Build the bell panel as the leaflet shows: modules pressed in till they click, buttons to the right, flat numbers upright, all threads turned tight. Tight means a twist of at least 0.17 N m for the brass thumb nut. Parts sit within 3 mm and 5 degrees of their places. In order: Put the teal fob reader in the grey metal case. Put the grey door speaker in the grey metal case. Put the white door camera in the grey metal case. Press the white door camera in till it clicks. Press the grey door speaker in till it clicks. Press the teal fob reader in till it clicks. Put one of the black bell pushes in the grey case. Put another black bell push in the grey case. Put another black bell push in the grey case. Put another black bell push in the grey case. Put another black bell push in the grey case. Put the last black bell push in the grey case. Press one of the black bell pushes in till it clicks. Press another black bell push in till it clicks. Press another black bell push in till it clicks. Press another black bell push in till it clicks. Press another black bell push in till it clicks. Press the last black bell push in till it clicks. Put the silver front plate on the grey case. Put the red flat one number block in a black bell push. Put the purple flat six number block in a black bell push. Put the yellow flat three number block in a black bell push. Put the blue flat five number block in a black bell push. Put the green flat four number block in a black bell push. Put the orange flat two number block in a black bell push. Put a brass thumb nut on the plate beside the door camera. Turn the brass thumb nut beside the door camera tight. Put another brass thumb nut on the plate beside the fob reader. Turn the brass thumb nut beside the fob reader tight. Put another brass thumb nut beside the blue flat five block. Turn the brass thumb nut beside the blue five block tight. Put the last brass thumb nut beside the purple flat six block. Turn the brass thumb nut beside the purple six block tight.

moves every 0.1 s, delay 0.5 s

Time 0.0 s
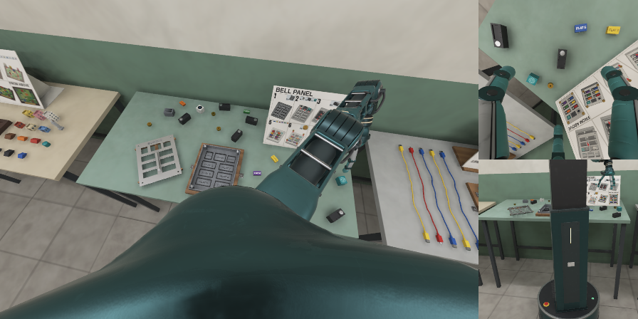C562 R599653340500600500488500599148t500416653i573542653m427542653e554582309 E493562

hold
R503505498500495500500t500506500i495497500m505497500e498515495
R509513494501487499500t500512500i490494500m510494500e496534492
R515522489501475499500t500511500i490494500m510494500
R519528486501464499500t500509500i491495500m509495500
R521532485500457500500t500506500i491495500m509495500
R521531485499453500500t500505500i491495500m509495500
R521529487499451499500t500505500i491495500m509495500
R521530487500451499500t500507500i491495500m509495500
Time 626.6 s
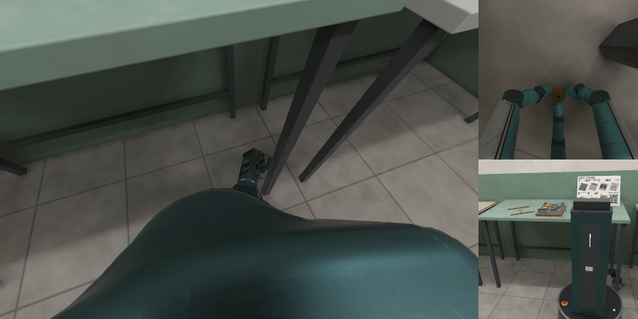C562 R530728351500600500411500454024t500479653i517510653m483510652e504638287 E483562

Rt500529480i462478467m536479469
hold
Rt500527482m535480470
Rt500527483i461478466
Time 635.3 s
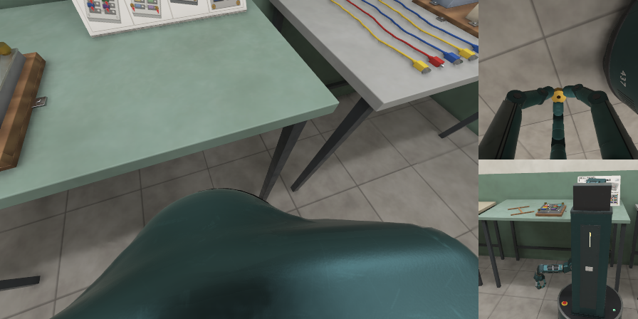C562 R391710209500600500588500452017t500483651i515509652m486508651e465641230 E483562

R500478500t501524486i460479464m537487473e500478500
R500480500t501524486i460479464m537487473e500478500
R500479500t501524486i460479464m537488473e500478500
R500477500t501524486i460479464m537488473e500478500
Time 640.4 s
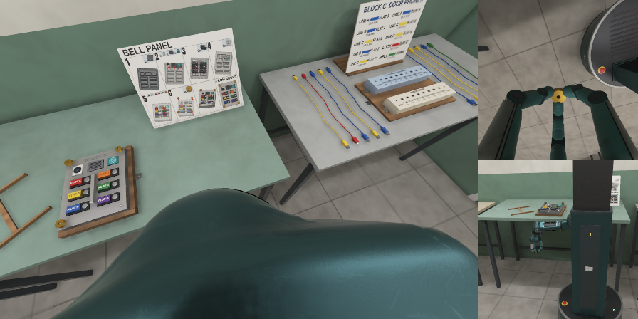C562 R391709209500600500588500452017t500483651i515509652m486508651e465641230 E483562

R500478500t502523487i460479463m537490475e500478500
R501479500t502523487i460480463m537490475e500478500
R501478500t502523487i460480463m537490475e500478500
R500476500t502523487i460480463m537490475e500478500
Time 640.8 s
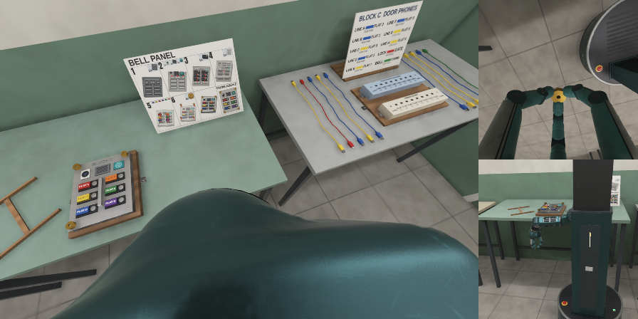C562 R391710209500600500588500452017t500483651i515509652m486508651e465641230 E483562

R500477500t502523487i460480463m537490475e500478500
R500478501t502523487i460480463m537490475e500478500
R500478501t502523487i460480463m537490475e500478500
R500478500t502522487i460480463m537490475e500478500
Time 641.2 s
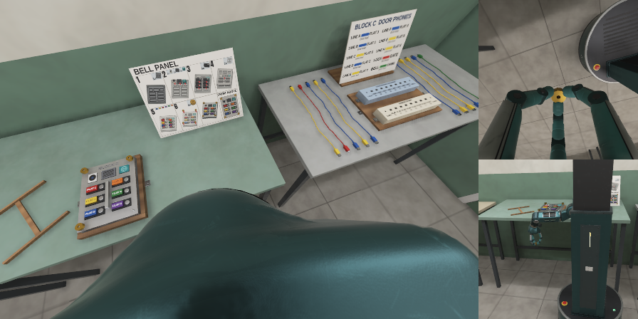C562 R391710209500600500588500452017t500483651i515509652m486508651e465641230 E483562

R500478500t502522487i460480463m537490475e500478500
R500479500t502522487i460480463m537491475e500478500
R500478500t502523487i460480463m537491475e500478500
R500478500t502523487i460480463m537491475e500478500
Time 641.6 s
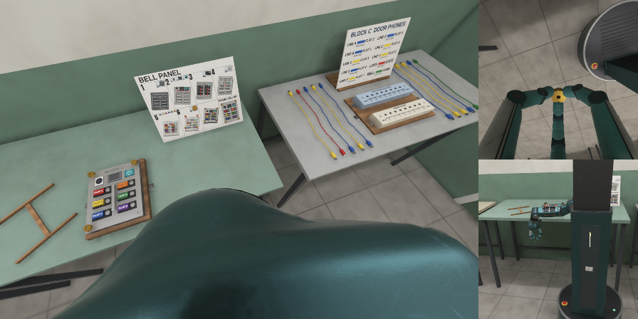C562 R392710209500600500588500452017t500483651i515509652m486508651e465641230 E483562

R500478500t502522487i460480463m537491475e500478500
R500478500t502522487i460480463m537491475e500478500
R500478500t502522487i460480463m537491475e500478500
R500478500t502522487i460480463m537491475e500478500
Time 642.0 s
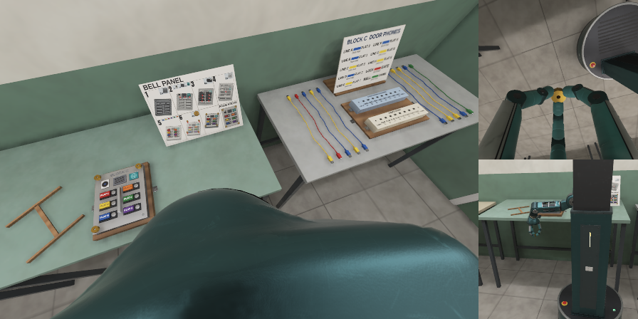C562 R391710209500600500588500452017t500483651i515509652m486508651e465641230 E483562

R500479500t502522487i460480463m537491475e500478500
R500481500t502522487i460480463m537491475e499478499
R500485500t502522487i460480463m537491475e499479499
R500489500t502522487i460480463m537491475e499485499
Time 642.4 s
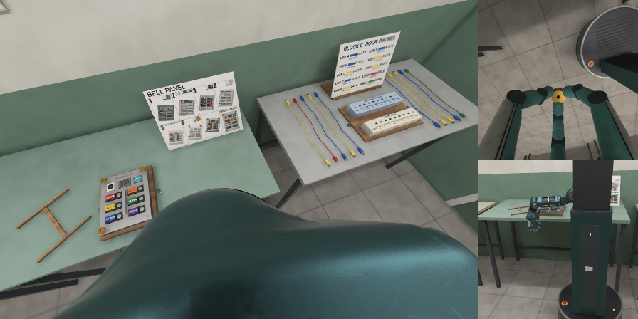C562 R391710209500600500588500452017t500483651i515509652m486508651e465641230 E483562

R500492500t502522487i460480463m537491475e500492500
Rt502522487i460480463m537491475e500497500
Rt502522487i460480463m537491475
Rt502522487i460480463m537491475
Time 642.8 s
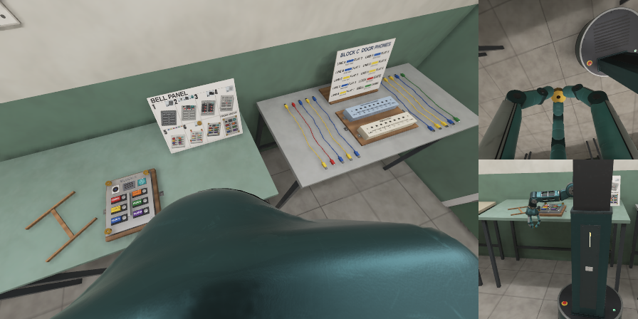C562 R391710209500600500588500452017t500483651i515508652m486508651e465641230 E483562

Rt502522488i460480463m537491475
Rt502522488i460480463m537491475
Rt502522487i460480463m537491475
Rt502522487i460480463m537491475 B494500500
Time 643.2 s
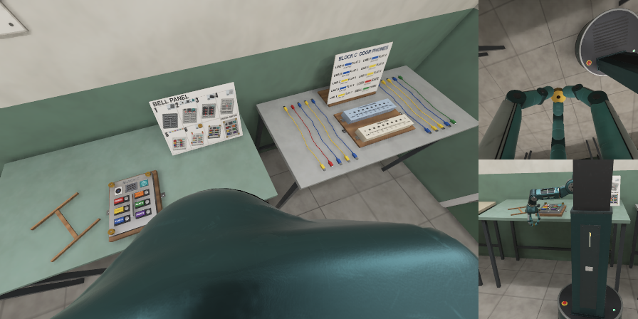C562 R391711209500600500588500452017t500483651i515508652m486508651e465641230 E483562

Rt502522487i460480463m537491475 B480500500
Rt502522487i460480463m537491475 B466500500
Rt502522488i460480463m537491476 B461500499
Rt502522488i460480463m537491476 B468500499
Rt502522488i460480463m537491476 B482500500
Rt502522488i460480463m537491475
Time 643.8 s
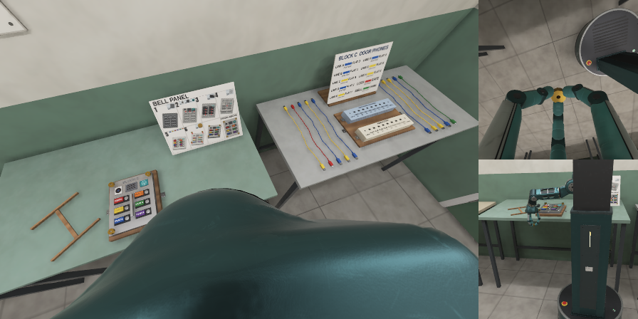C562 R392711209500600500588500452017t500483651i515508652m486508651e465641230 E483562

Rt502522487i460480463m537491475
Rt502522487i460480463m537491475
Rt502522487i460480463m537492475
Rt502522487i460480463m537492475
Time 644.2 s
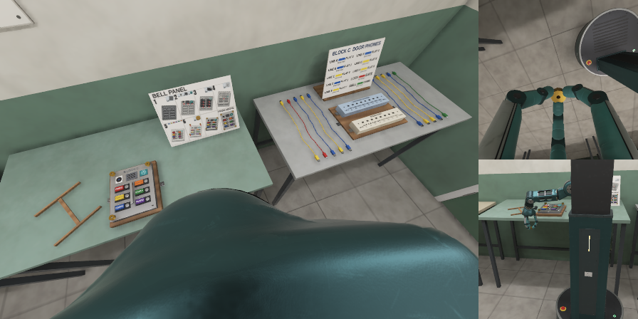C562 R391711211500600501588501452017t500483651i515508652m486508651e463641235 E483562

Rt502522488i460480463m537492475
Rt502522488i460480463m537492475
Rt502522488i460480463m537492475
Rt502522487i460480463m537492475
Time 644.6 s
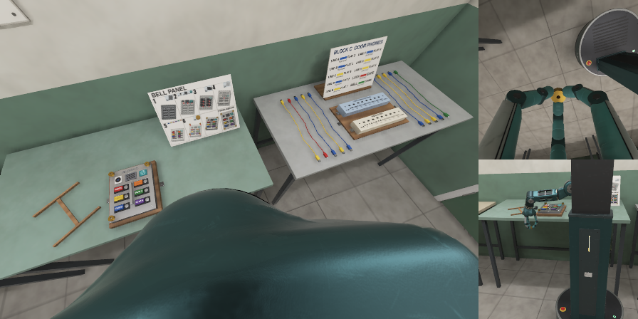C562 R392711208500600499588499452017t500483651i515508651m486508651e466641227 E483562

Rt502522487i460480463m537492475
R501495498t502522487i460480463m537492475
R501486498t502522488i460480463m537492475
R500474501t502522488i460480463m537492475
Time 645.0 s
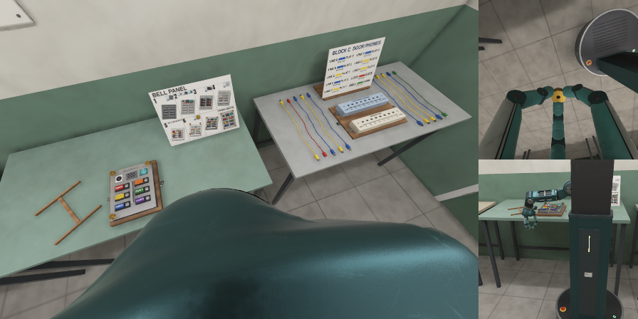C562 R391711210500600500588500452017t500483651i515508651m486508651e464641231 E483562

R500462507t502522488i460480463m537492475
R501460519500501500500t502522487i460480463m537492475
R503469537500503499500t502522487i460480463m537492475
R505482552501505499500t502522487i460480463m537492475
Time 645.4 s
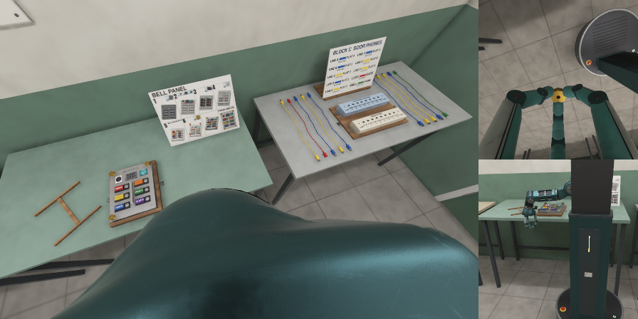C562 R392710209500600500588500452017t500483651i515508651m486508651e465641230 E483562

R505492559501506499500t502522488i460480463m537492475
R505497561501505499500t502522488i460480463m537492475
R505499561500505500500t502522487i460480463m537492475
R505501561500505500500t502522487i460480463m537492475
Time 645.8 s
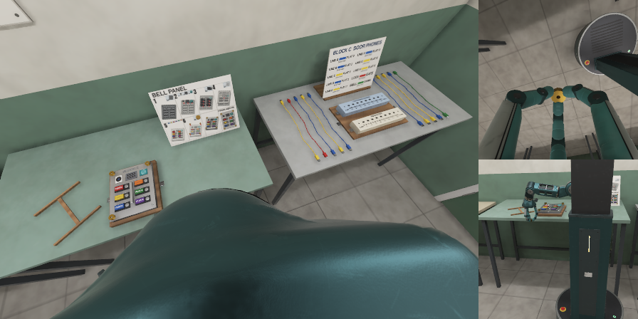C562 R392695214499600500587501451017t500483651i515508651m486508651e467642232 E483562

R505502560500505500500t502522487i460480463m537492475
R505501559500505500500t502522487i460480463m537492475
R505501560501505501500t502522487i460480463m537492475
R505501561501504501500t502522488i460480463m537492475
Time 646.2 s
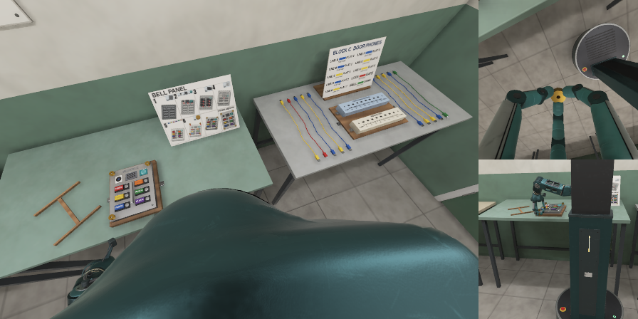C562 R394692238501600500584500445017t500483651i515508651m486508651e471645240 E483562

R505502560501504500500t502522488i460480463m537492475
R504501557500504500500t502522487i460480463m537492475
R504501552500503500500t502522487i460480463m537492475
R504500543501502500500t502522487i460480463m537492475
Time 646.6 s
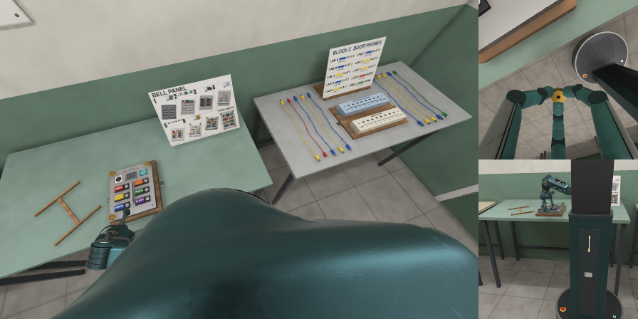C562 R396693264501600499579499439017t500483651i515508651m486508651e474646247 E483562

R503500531t502522487i460480463m537492475
R502500519501501500500t502522487i460480463m537492475
R500500509t502522487i460480463m537492475
R500499502t502522487i460480463m537492475
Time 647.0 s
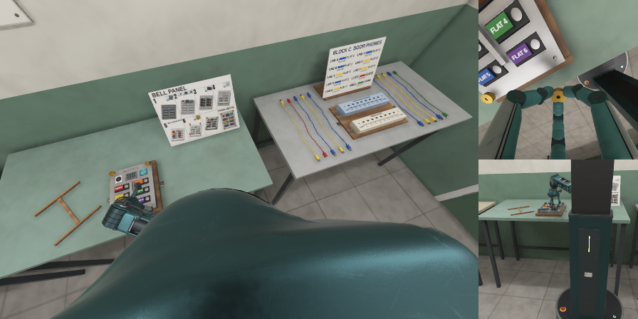C562 R398693288500600499576499435017t500483651i515508651m486508651e473645254 E483562

Rt502522487i460480463m537492475
Rt502522487i460480463m537492475
Rt502522488i460480464m537492476
R500500500t502522488i460480464m537492476
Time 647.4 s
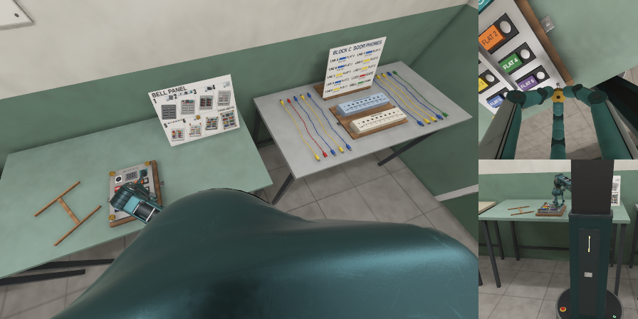C562 R399694300500600500574500433017t500483651i515508651m486508651e471644259 E483562

Rt502522487i460480463m537492475
Rt502522487i460480463m537492475
Rt502522487i460480463m537492475
Rt502522488i460480464m537492476
R500503499500499500500t502522488i460480464m537492476
R500510498500496500500t502522487i460480463m537492475
R501514497500494500500t502522487i460480463m537492475
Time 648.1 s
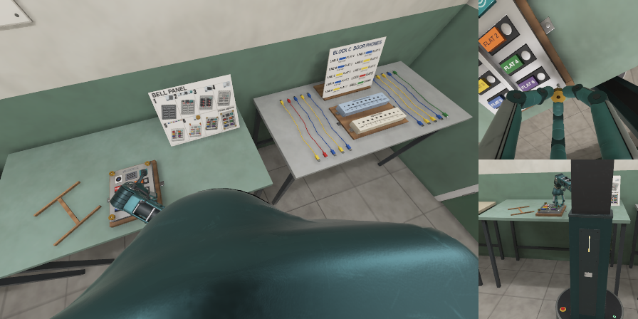C562 R399694300500600500574500433017t500483651i515508651m486508651e471643259 E483562

R501514499t502522488i460480464m537492476
R500512500t502522488i460480464m537492476
R500510500t502522488i460480464m537492476
R500506500t502522487i460480463m537492475
Rt502522487i460480463m537492475
Rt502522488i460480464m537492476
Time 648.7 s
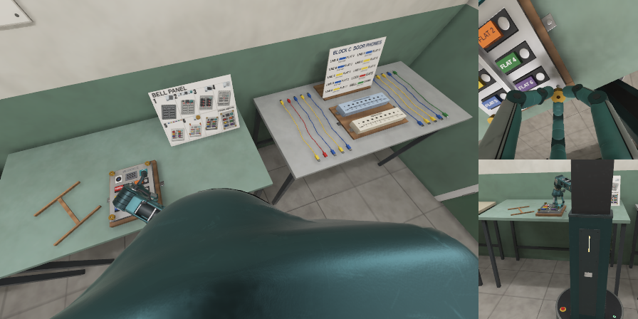C562 R399697299501600500577500437017t500483651i515508651m486508651e471644259 E483562

Rt502522488i460480464m537492476
Rt502522488i460480464m537492476
Rt502522488i460480464m537492476
Rt502522488i460480464m537492476
